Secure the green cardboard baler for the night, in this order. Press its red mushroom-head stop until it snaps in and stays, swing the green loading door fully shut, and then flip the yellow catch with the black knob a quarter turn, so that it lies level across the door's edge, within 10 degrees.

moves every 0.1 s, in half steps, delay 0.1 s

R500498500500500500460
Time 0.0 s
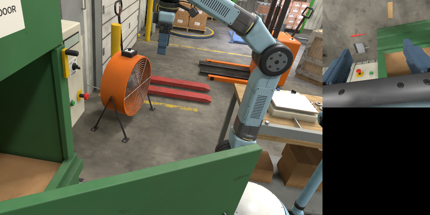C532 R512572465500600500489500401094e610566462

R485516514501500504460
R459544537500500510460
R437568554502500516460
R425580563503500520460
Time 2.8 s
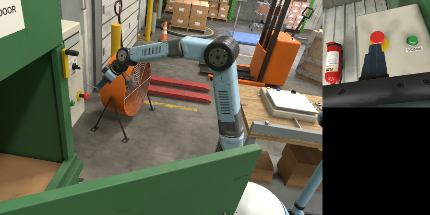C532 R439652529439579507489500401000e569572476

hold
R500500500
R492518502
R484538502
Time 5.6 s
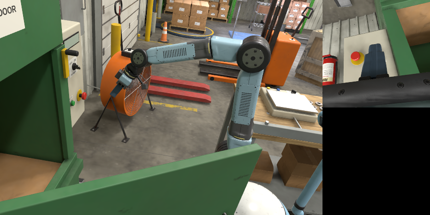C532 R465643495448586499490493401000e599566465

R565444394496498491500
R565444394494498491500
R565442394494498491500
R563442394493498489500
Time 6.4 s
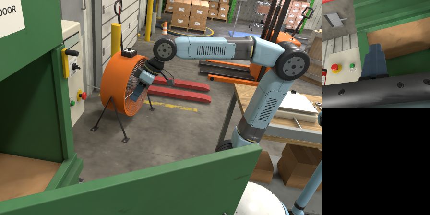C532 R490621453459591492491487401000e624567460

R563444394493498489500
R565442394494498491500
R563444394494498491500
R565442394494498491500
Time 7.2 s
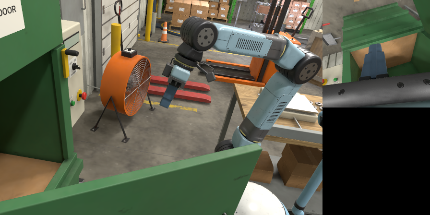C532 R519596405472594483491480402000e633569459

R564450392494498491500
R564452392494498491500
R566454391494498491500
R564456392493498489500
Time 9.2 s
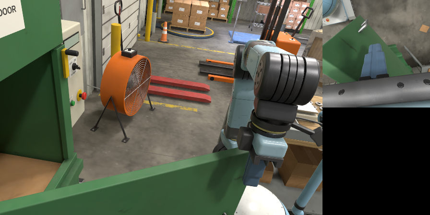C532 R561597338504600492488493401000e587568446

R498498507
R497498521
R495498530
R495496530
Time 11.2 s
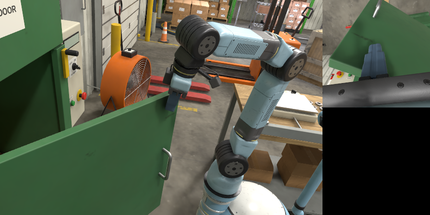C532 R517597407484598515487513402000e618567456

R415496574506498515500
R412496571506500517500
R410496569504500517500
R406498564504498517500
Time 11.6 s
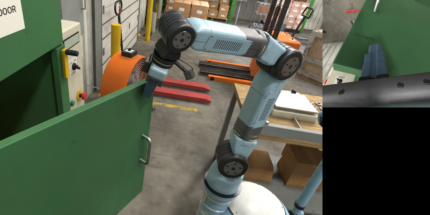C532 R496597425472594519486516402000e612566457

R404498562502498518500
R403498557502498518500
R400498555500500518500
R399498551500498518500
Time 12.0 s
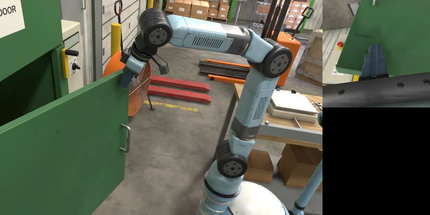C532 R476597437460590520485515402000e603566458

R399496549499498521500
R396498546499498521500
R394498540497498521500
R394498536495496522500
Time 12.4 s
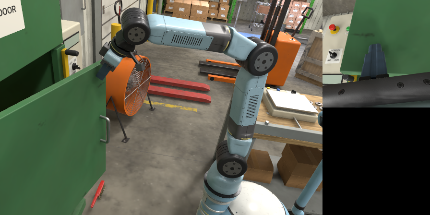C532 R453597448448583519485512402000e591567461

R397496533495496522500
R404496527495496520500
R411498522495496520500
R420498517494496518500
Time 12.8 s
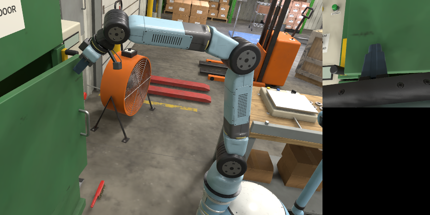C532 R434597454437577515486507401000e581568463

R431496513496498515500
R441496510496498515500
R452498505497498513500
R463496507497498511500
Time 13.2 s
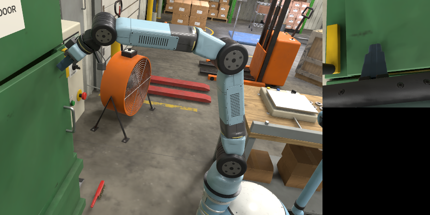C532 R419597457428569511487502401000e570571466

R472496503498498509500
R483496504498498509500
R486498501
R488498503499500502500
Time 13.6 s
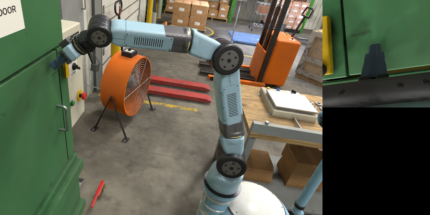C532 R414597457425565509489500401000e568572466

R491498498500500502500
hold
hold
R515488501499500502540
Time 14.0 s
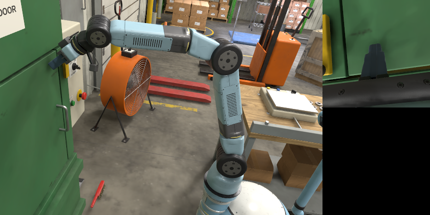C532 R413597458424565509488500401000e567572466

R538476503499500506540
R566464509502500508540
R577460518502500508540
R573462540500500510538
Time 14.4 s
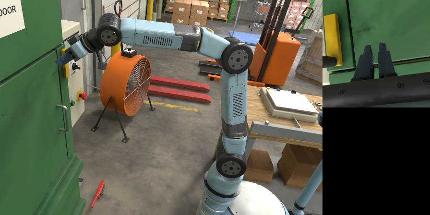C532 R422593459422561509488500401018e576570465

R560468562500500510500
R539476577500500510500
R522484581502500508500
R509492572501500506500
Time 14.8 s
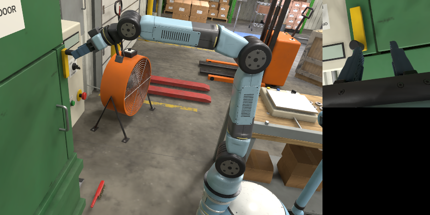C532 R433587475417555510488500401052e593567464

R504492550
R501496529500500502500
hold
hold
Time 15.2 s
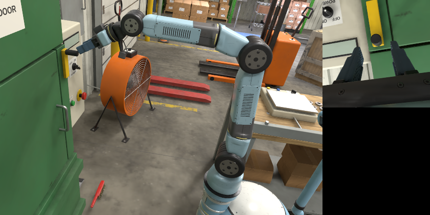C532 R434586482416553510489500401052e593567464

hold
R487506499
R474514502
R460524504
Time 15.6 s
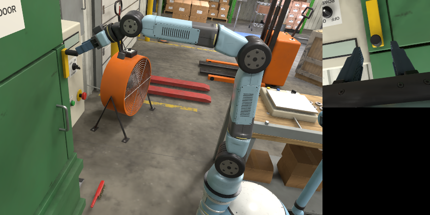C532 R432587482416553510488500401052e592567465

R456526505500500500486
R458524504
R470518503500500500461
R486506501
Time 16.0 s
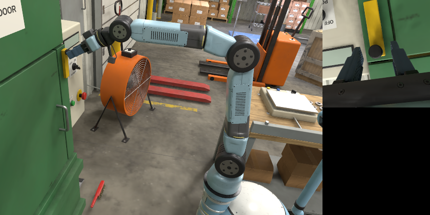C532 R422593483416553510488500401052e582568468

hold
hold
hold
hold
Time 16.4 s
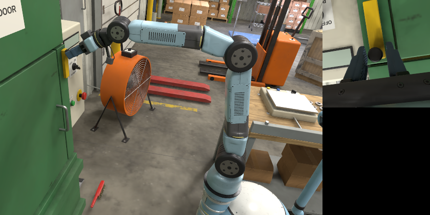C532 R422594483416553510488500401031e582568468

hold
hold
R502498500502500501500
R502498489514500499500
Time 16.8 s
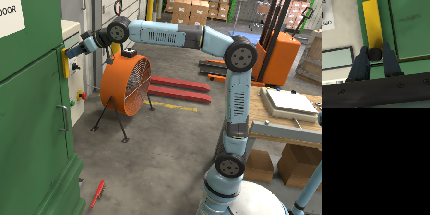C532 R422594483416553510488500401026e582568468

R499500480530500497500
R498502467542500496500
R499506461546498495500
R498510457546498495500
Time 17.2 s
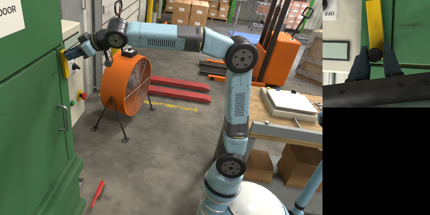C532 R421594479417551523488524404026e581568466

R498514459546500495500
R499518461546500493500
R497520464544500494500
R498524466544498495500e482504492
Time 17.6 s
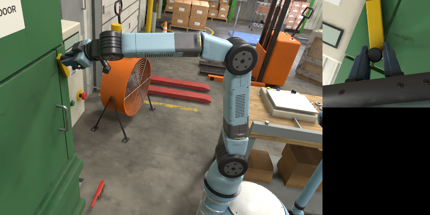C532 R421597472419544540490557418026e579569462

R498528467546498495500
R499530471546500495500
R498532476546500493500
R499534480546500493500
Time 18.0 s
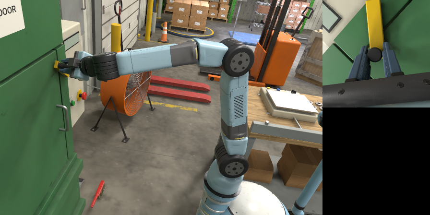C532 R420602467421530553493582443026e575570460

R500536482546500493500
R501538485544500495500
R500538490544500495500
R501534494538500495500
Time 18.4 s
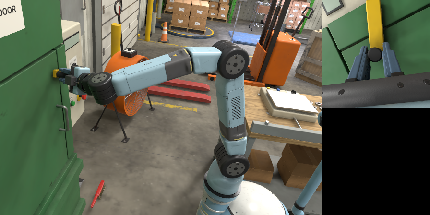C532 R420608463422513561496597475026e570571457

R501528498530500495500
R502522500521500495500
R500518500517500496500
R500516502514500497500
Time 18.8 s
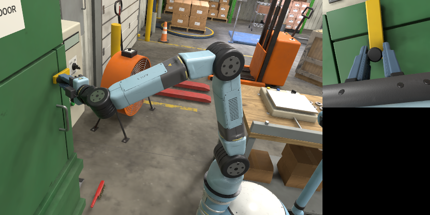C532 R419613462422501562499600497026e566573456

R500514502512500497500
R500510502508500498500
hold
hold
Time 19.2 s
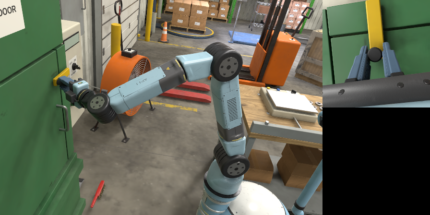C532 R419615462422496562500600506026e564574455

hold
R500504502498500499516
hold
hold
hold
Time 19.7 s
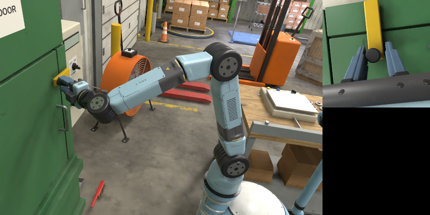C532 R419615462422497562501600505039e564574455

hold
hold
R511494495500500500540
R525490486498500500540
R549488472496500501540
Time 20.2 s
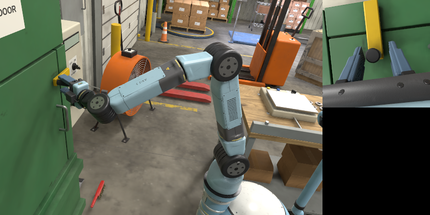C532 R420615462422497562501600505051e564573455

R572492456496500501534
R584496449496500501500
R582498449496502499500
R568498459496502499500
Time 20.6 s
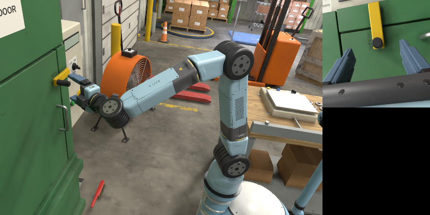C532 R433614454421498562500600502087e574570454

R549498472496500501500
R527498485
hold
hold
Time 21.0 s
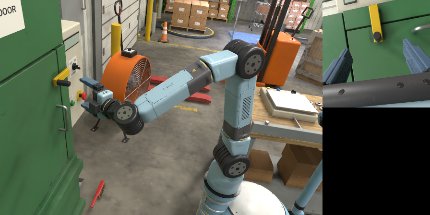C532 R444614447422500562500600500094e582569454

hold
R502496500
hold
R504494501
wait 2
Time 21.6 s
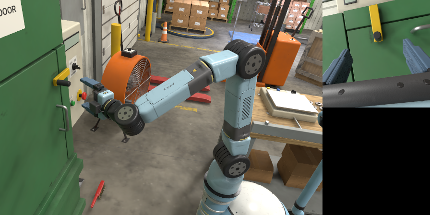C532 R445614447422500562500600500094e582568454

hold
hold
hold
hold
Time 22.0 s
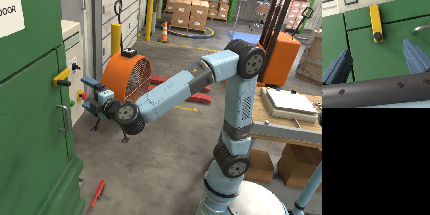C532 R445614447422500562500600500094e582568454

hold
hold
hold
hold
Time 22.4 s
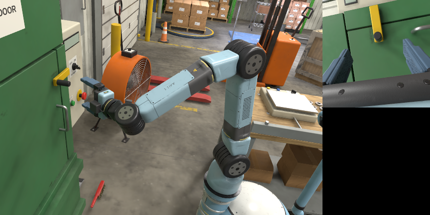C532 R445614447422500562500600500094e582568454

done
